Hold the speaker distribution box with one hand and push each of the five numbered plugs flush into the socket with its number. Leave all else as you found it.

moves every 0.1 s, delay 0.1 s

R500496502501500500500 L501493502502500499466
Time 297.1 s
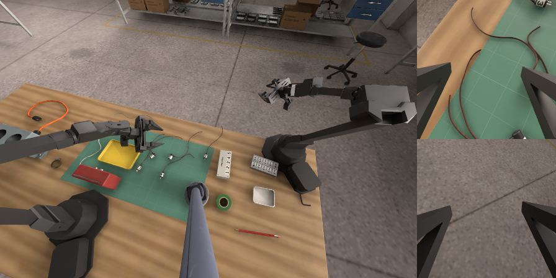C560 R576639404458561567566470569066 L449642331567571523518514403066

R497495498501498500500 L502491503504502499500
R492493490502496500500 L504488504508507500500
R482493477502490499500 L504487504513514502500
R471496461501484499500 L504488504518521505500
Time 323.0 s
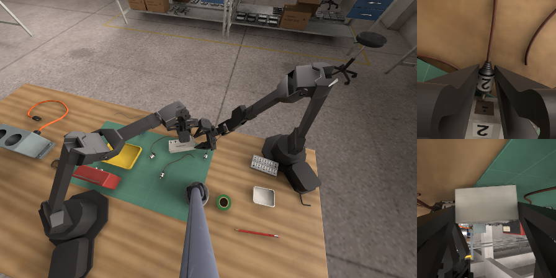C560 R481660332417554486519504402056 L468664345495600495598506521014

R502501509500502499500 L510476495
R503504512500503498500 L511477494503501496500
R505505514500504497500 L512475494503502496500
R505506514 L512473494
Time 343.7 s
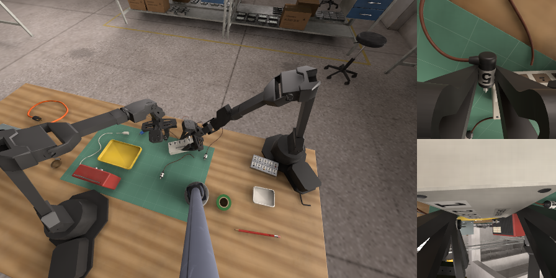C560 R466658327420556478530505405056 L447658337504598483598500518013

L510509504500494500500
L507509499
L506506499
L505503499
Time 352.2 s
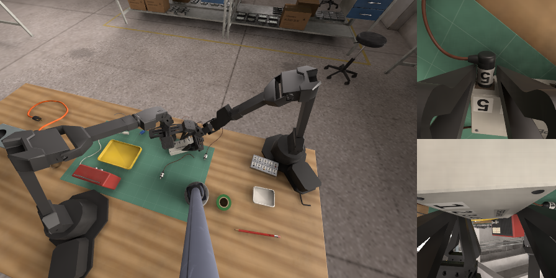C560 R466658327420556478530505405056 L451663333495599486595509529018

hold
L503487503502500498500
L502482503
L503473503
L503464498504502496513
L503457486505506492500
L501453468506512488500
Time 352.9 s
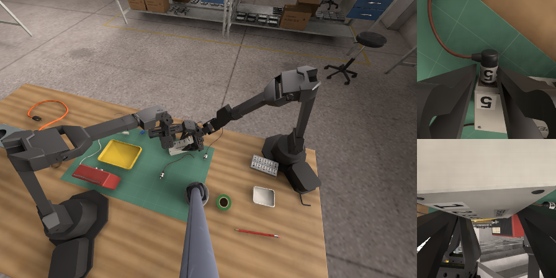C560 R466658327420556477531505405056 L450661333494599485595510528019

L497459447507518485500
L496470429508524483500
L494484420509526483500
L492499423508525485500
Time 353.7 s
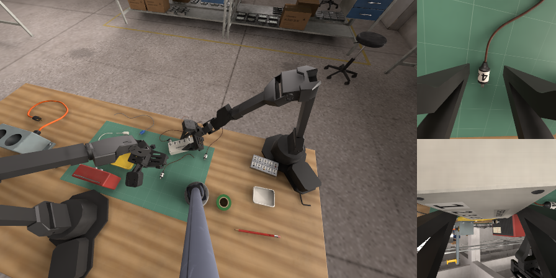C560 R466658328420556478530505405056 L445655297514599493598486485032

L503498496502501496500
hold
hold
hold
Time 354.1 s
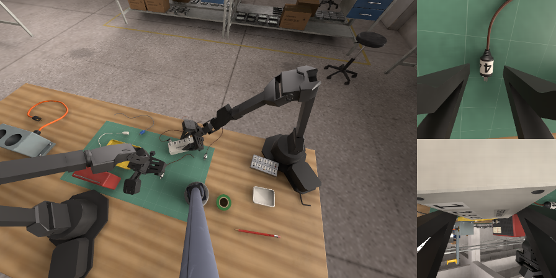C560 R466658328420556478530505405056 L445658293515599493597484482032

L502500501501500498493
L502508502500500499500
L503515501
L503519501
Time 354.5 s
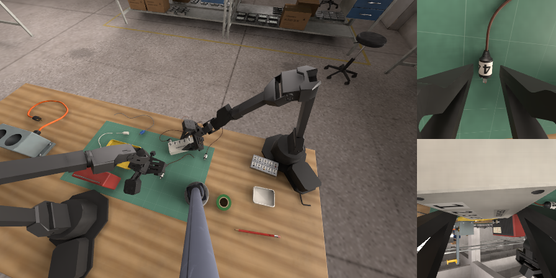C560 R466658328420556478530505405056 L445660293516599494597483482025

L503515501
L503511500
hold
hold
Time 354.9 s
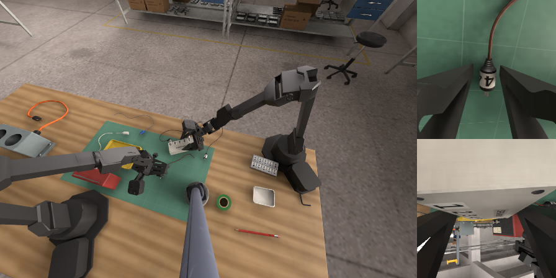C560 R466658328420556478530505405056 L446665294515599493597484482025

hold
hold
L502500499500500499475
hold
hold
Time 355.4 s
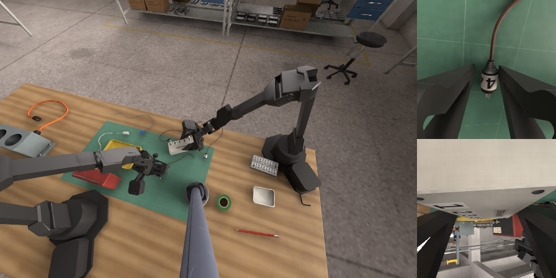C560 R466658328420556478530505405056 L445665294515599493597484483017

hold
L502499499
hold
L503494500501501499500
L504486502502500498500
L505474504502499498500
L506460508502496497500
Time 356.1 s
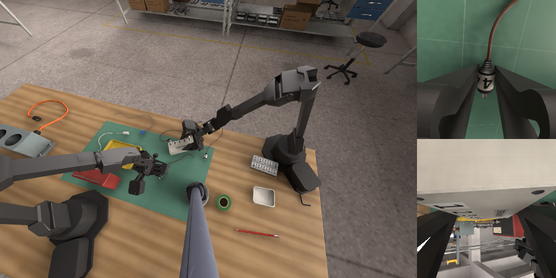C560 R466658328420556478530505405056 L445664293515599493597484483014

L507445512503492497500
L505434515503487497500
L501427517503483498500
L498424518503481498500
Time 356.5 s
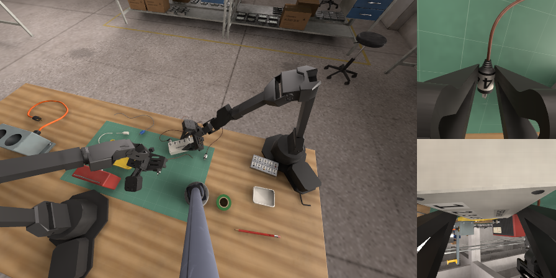C560 R466658328420556478530505405056 L446649296516599495599484495014

L495428524502480498500
L494437533502480499500
L494449546502480499500
L494460560502481499500
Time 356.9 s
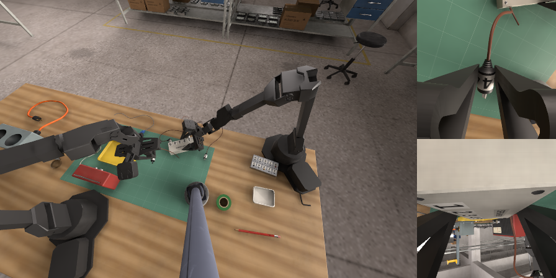C560 R466658328420556478530505405056 L445632303515599498598485514014

L496473569502483499500
L498483573501485499500
L503495571501487498500
L509507566502491498500
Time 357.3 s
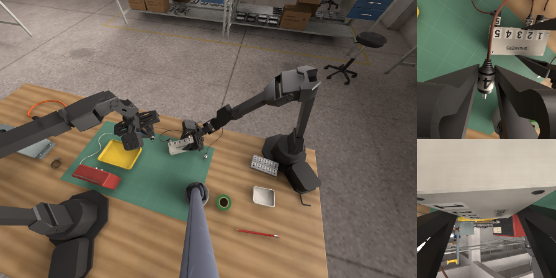C560 R466658328420556478530505405056 L443625326515599502593485534014

L514523557
L518538547
L520549534502501498500
L521554521501504498500
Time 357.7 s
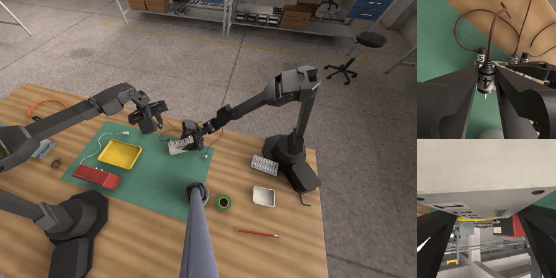C560 R466658328420556478530505405056 L447635340515599503591485538014

L521551510501505498500
L520546500501506499500
L518539493500506499500
L515532490500505499500
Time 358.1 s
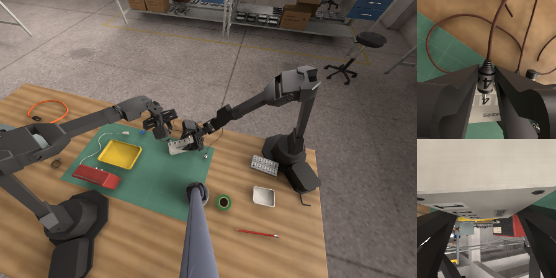C560 R466658328420556478530505405056 L452652344516599502593484533014

L510524492
L506518495501502499500
L504512497501501499500
L503507498
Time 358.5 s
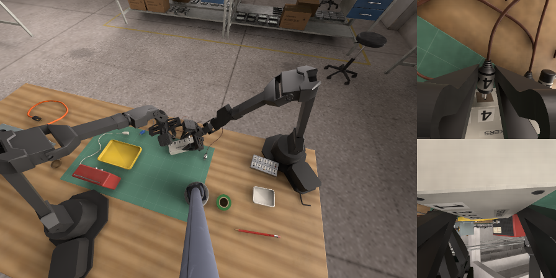C560 R466658328420556478530505405056 L455661341516599501594484530014

L503503499
L503500499
hold
hold
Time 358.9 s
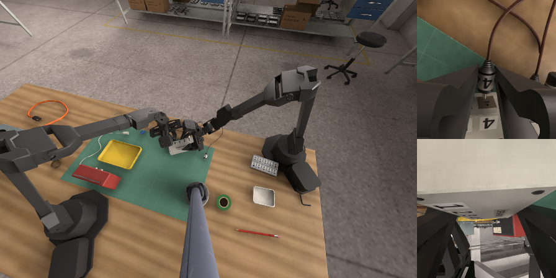C560 R466658328420556478530505405056 L455663341516599501594484530014

hold
R498494501 L504491500502499498500
R498494502 L505485500503499498500
L506484499503498497500
L507483498
R500497505500501501500 L508482498
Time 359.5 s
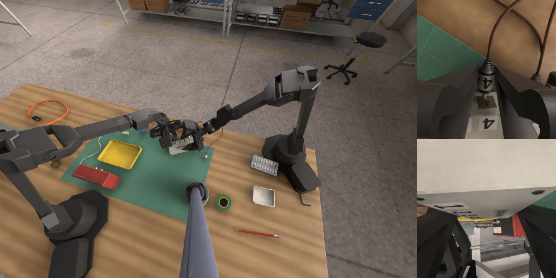C560 R466658328420556478530505405056 L455664340516599501594485531014

R501500508501502500500 L510482497
R502502512501503499500 L511480497503501497500
R503505514501504498500 L513478495
R503505515 L513477495503502496500
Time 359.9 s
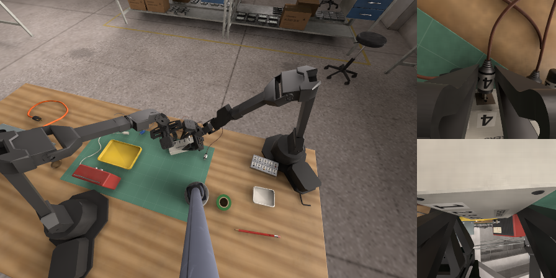C560 R466658328420556478530505405056 L456664340516599502594484532014

L513476496
R503504513 L511481496503502497500
R502502512501503499500 L510486496502502498500
L510487496
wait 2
R506509527501507497500 L518488483500504498500
R509514542501511495500 L526488469499507499500
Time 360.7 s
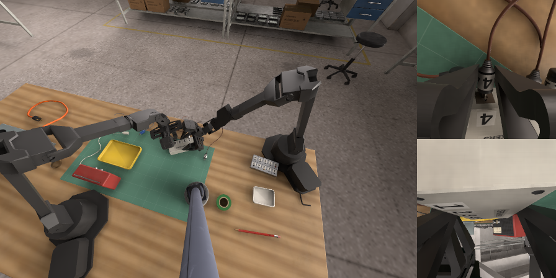C560 R466658328420556478530505405056 L456664339516599502593485532014

R510515553501514495500 L534488455498509500500
R511515561501516495500 L541489444498511501500
R511514563 L543488442498513501500
L544489442
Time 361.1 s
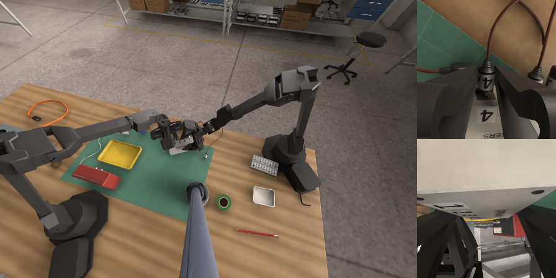C560 R466658328420556478530505405056 L455664338514599501593486533014

R511514564 L542494445497513500500
L541498446495512500500
L541499446
R511514561 L539499449
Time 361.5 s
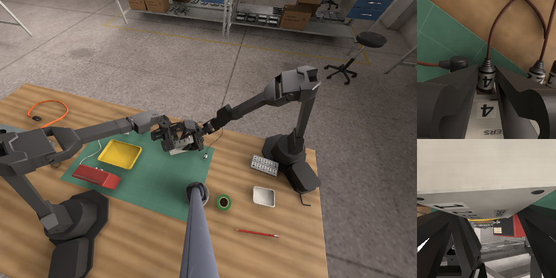C560 R466658328420556478530505405056 L456663337512599502594488532014

R510515549502512495500 L531495463498509499500
R508515534501508495500 L521491481500506498500
R505509514501503497500 L510489496503502498500
R501503497501499499500 L501488508504500498500
R499499497501499500500
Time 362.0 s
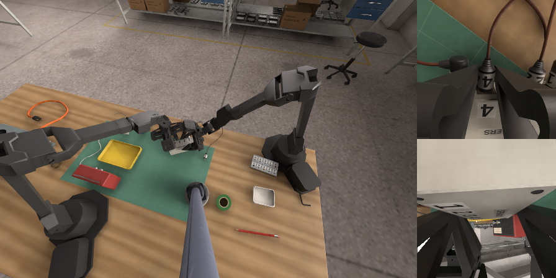C560 R466658328420556478530505405056 L456663337512599502594488532014

R497495500501500502500 L502488505
R496494501 L503488505
hold
L503488504
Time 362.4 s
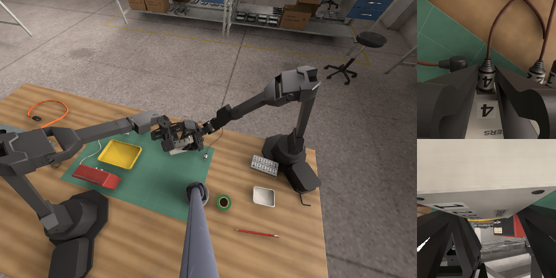C560 R466658328420556478529505405056 L456663337511599503594488531014

hold
L503491503502500498500
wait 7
R497494501500500502510 L503491503502500498510
L503491503502500498505
R498493501
R498489501500500502500
R499484502501500503500 L502489503
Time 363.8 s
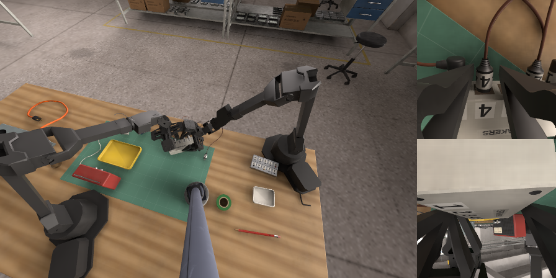C560 R466658328420556478529505405066 L456663337512599503594488531023

R501480503 L503481503503500497500
R504476505501501503500 L503472503
R508469506 L501465501501497494500
R512464505501499502466 L499459498498494490540
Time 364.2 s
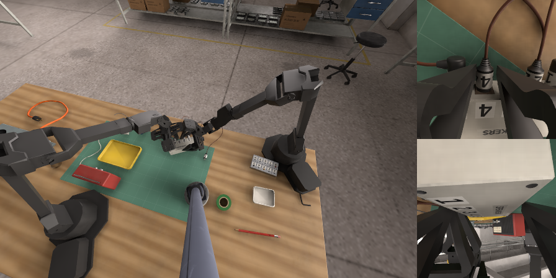C560 R467656328420556478530505405066 L456663337511599502594488531019

R517461501504495501500 L499456496495488482540
R523462497507490500500 L497455494491483476540
R529470491514484497500 L498453493488476469535
R534479486519478494500 L499452492485471464500
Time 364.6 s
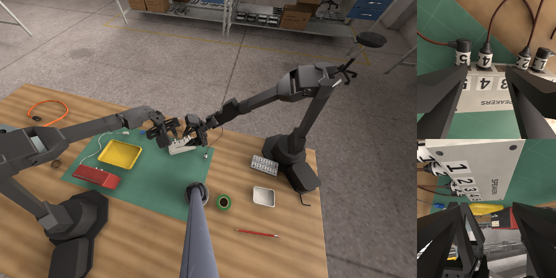C560 R472649328422558477532506406044 L455655335524597497589479541040

R539490483525472491500 L500455491483467462500
R543498482529468490500 L500460491482464462500
R546504483533465489500 L500468492480462465500
R547506484535465489500 L499476492478461467500
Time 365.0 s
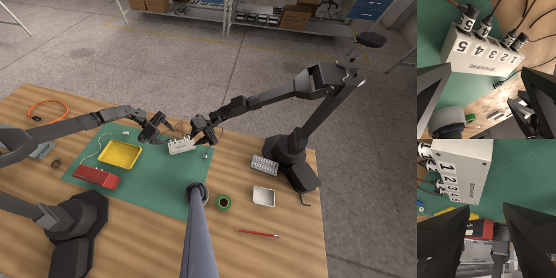C560 R483647324435571472556520420032 L454645331559580493558463572066

R544507487536466489500 L499485493477460470500
R538507490535468491500 L498493494476460474500
R528506493530473494500 L497499494477462478500
R518505496524479497500 L495503495479466483500
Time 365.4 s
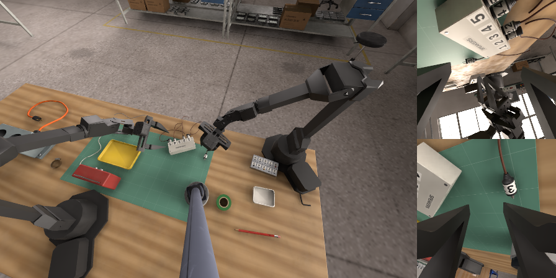C560 R498651319456588481584533456032 L454643328582557506511475596066

R510506499515486498500 L495503495484473488500
R505507500509492499500 L497501496489481492500
R501505501 L498496498495489495500
R500504500 L500493500
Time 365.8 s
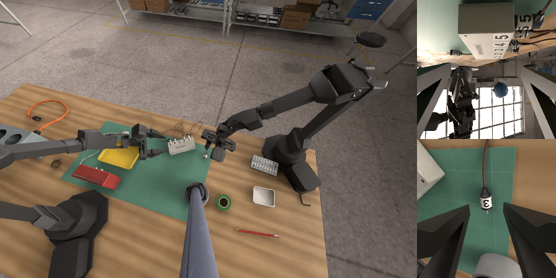C560 R503654318462592492591536480032 L452647326585548521477498597066

R499501500500500500500
L501490500502499498500
R499499500
L502490500
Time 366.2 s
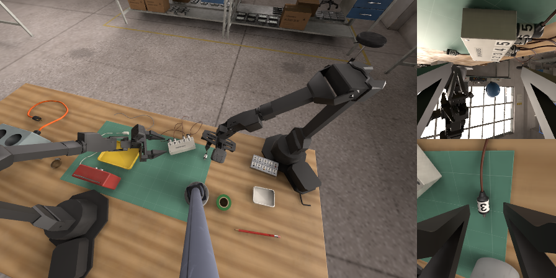C560 R503656318463593493592535482032 L452648326584548524472501596066

R498498500500500501490 L503491501
R494499499 L505495503
R489501499500500502500 L508501505501500499500
R484506498500500503500 L511509507501499499500
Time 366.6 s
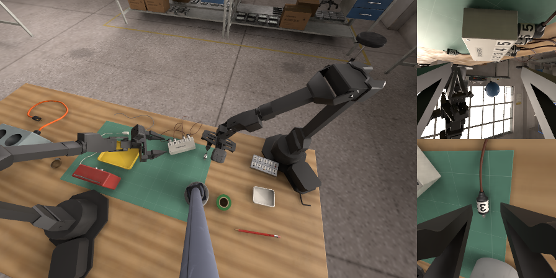C560 R503656318464593493592535482022 L452648326585547524472501596066

R480509496 L515514509
R481511496499500504500 L517513509
R484511496 L517510508
R486507498 L515507507
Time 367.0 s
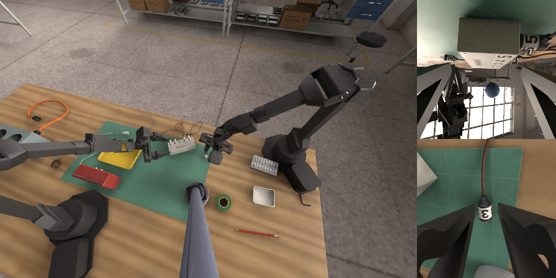C560 R500661317463593493592535482022 L455653327584548525471501596066

R488503498 L512504506
hold
hold
L504495504
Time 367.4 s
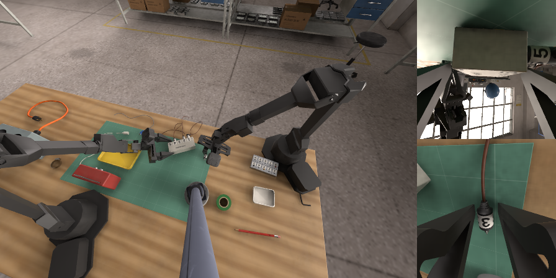C560 R498664317463593492592535481022 L458656328584548525471501596066

hold
R492495499500500503496 L504495504501500499460
R492495498 L504494504501500499460
R492496498501500502480 L503494504501500499460
L503495503502500499460
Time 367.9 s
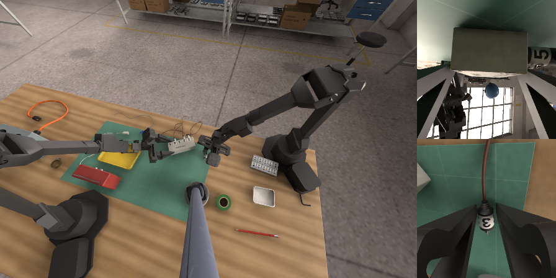C560 R498664317462592493591536481015 L458656328584548525471501596056

L503495503502500499490
L503495503502500499490
R494494498 L504495503501500499490
R494488498499500502500 L507494503502498499500
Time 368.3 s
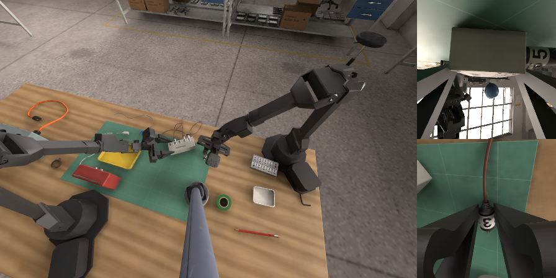C560 R498664317462592493592536482014 L458656328584548525471501596055

R494480498 L511494503502496499500
R491471501500498501500 L517494503502493499500
R487464504501495499500 L522495503502491499500
R484464508501490494500 L526495503502490499500
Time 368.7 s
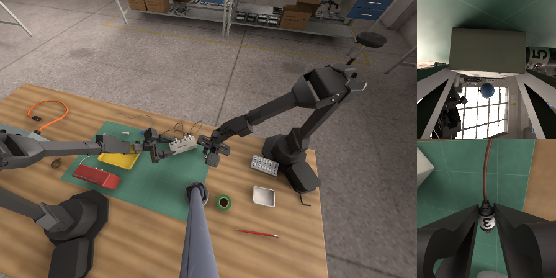C560 R498662317465593493593533482014 L460656329583548530465501594055

R482467512501486488500 L528495503501490499500
R482466515501482483500 L524495502501491499500
R484466518500480480500 L520495502501493499500
R484462521498478481500 L512496501501495499500
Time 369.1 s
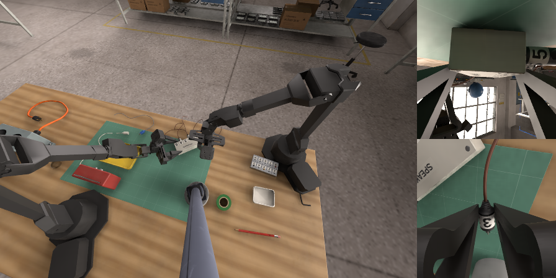C560 R493652321485598489599516503014 L468656329578548540455500589055

R482462526497477483500 L506497501
R475467532498476487500 L503497500500499500500
R467475537498475492500
R461487541499476496500
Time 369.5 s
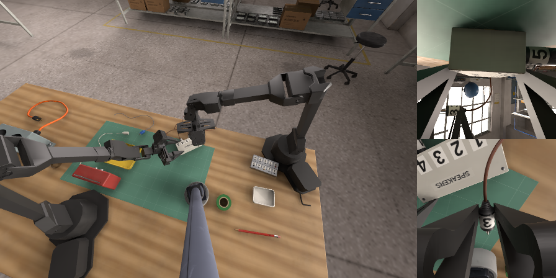C560 R488644328504599486596500527014 L469656329577548542452501588055

R460498542500478499500
R463509537500484500500
R466518530500489501500
R470524521501494502500
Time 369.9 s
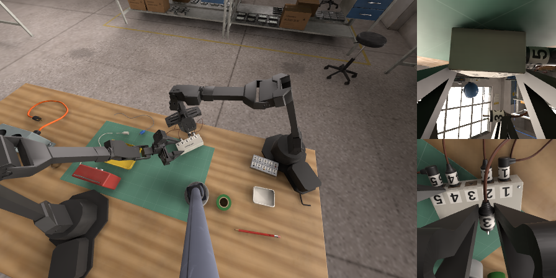C560 R476645340511598486587497549014 L469656329577548542452501588055

R474527515
R482525509
R488523505500500502500
R493517502500500502500
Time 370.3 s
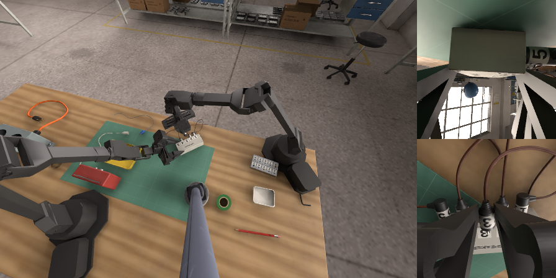C560 R470656344513598487585496552014 L469656329577548542452501588055

R496511500
R497506498
R498504497
hold
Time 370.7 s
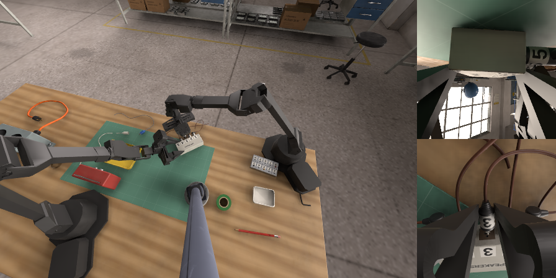C560 R469661345512598487585497552014 L469656329577548542452501588055

hold
hold
hold
R497488498501499503500 L502496501
R496481498501499505500 L502496501501500500500
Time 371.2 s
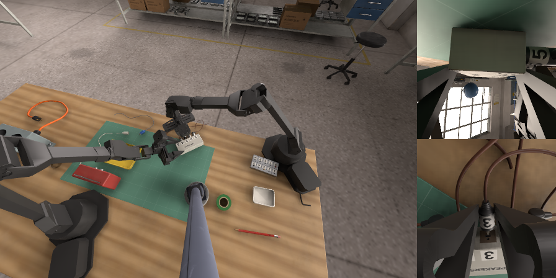C560 R469662344512598487585497552014 L469656329577548542452501588055

R496479497
R496478496 L501497502
R496477494 L499499503500499500500
R495479492 L496502505500498501500
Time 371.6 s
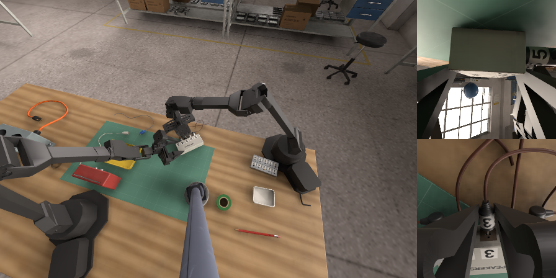C560 R469662344512598487585497553014 L469656329577548542452501588055

R494479490500499505500 L493505506499497502500
R494477489499498505500 L490507507
R494476489 L490508508498497503500
hold
R495482490499498504500 L491507507499497502500
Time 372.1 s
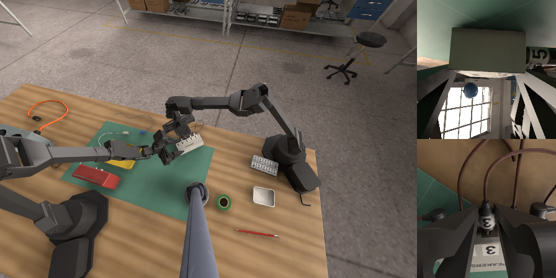C560 R469661343511599487585497553014 L469656329577548542452501588055

R495488491499499502500 L492505506
R496489491
hold
hold
